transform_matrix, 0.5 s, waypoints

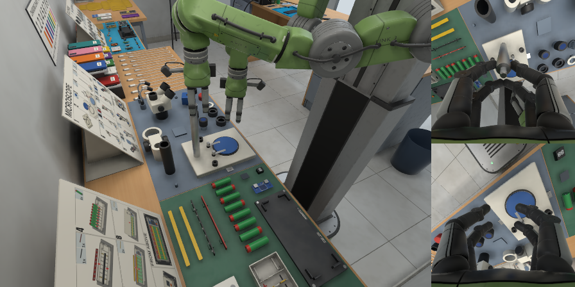R 319 -140 129, 2 0 -100, 55 84 1, 42, tips 19 -29 147, 18 29 147, -18 29 146, -18 -29 147. L 463 -98 224, 0 0 -100, -35 -94 0, 19, tips 18 18 146, 18 -17 147, -18 -5 143, -18 7 143. Base. Camera 649 419 614, -30 -65 -70, -91 42 0
right matrix: -0.838 0.545 0.019 0.319 0.545 0.838 0.003 -0.140 -0.014 0.013 -1.000 0.129; gripper: 0.042; thumb: 0.019 -0.029 0.147; index: 0.018 0.029 0.147; middle: -0.018 0.029 0.146; ring: -0.018 -0.029 0.147
left matrix: 0.936 -0.352 0.001 0.463 -0.352 -0.936 0.003 -0.098 0.000 -0.003 -1.000 0.224; gripper: 0.019; thumb: 0.018 0.018 0.146; index: 0.018 -0.017 0.147; middle: -0.018 -0.005 0.143; ring: -0.018 0.007 0.143
base: 0.000 0.000 0.000

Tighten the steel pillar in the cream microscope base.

right matrix: -0.838 0.545 0.019 0.319 0.545 0.838 0.002 -0.140 -0.015 0.012 -1.000 0.129; index: 0.018 0.029 0.146
left matrix: 0.420 -0.907 -0.005 0.473 -0.907 -0.420 0.004 -0.087 -0.006 0.003 -1.000 0.223; gripper: 0.024; thumb: 0.018 0.021 0.147; index: 0.018 -0.021 0.147; middle: -0.018 -0.008 0.143; ring: -0.018 0.009 0.143
